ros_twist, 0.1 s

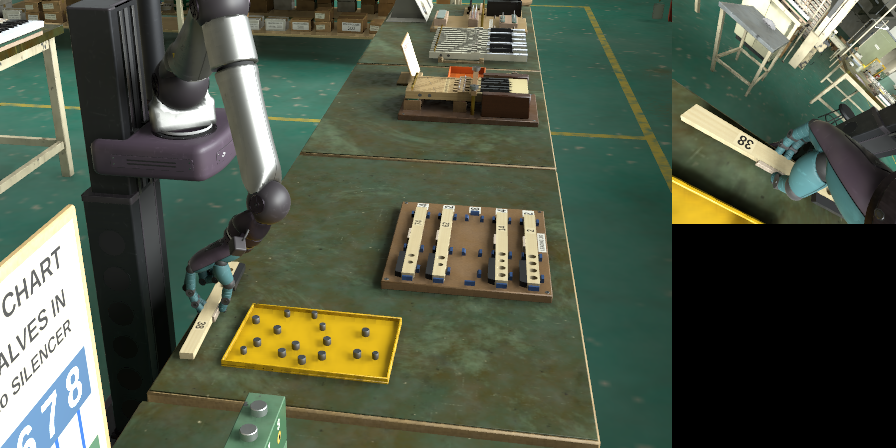R 226 -364 841, 0 0 -100, -100 0 0, 23, tips 14 26 124, 24 64 126, 6 65 125, -10 40 61, -21 39 55. Base. Camera 697 -1621 1621, -17 89 -42, 98 18 0

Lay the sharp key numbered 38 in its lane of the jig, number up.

twist: {linear: {x: 0.057, y: 0.037, z: 0.142}, angular: {x: 0.00, y: 0.00, z: 0.49}}
gripper: {position: 0.008}
thumb: {thumb_x: 0.000, thumb_y: 0.000, thumb_z: 0.000}
index: {index_x: 0.000, index_y: 0.000, index_z: 0.000}
middle: {middle_x: 0.000, middle_y: 0.000, middle_z: 0.000}
ring: {ring_x: 0.000, ring_y: 0.000, ring_z: 0.000}
little: {little_x: -0.001, little_y: 0.006, little_z: -0.010}
cmd_vel: {linear: {x: 0.000, y: 0.000}, angular: {z: 0.00}}
